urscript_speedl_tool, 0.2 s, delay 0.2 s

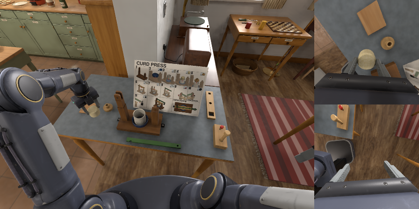R 498 428 144, 0 100 0, 99 0 10, 103. L -351 586 451, -1 100 1, 67 0 74, 55. Base. Head -6 50. Camera 711, 0 77 64, 100 0 0

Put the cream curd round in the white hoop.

speedl(in_tool([0.001, 0.002, 0.001, 0.00, 0.00, 0.00]), a=5) # right
rq_move(16) # right
speedl(in_tool([-0.227, 0.016, -0.033, -0.03, -0.01, -0.02]), a=5) # left
rq_move(134) # left
set_base([0.000, 0.000, 0.00])
set_head([0.00, 0.00])
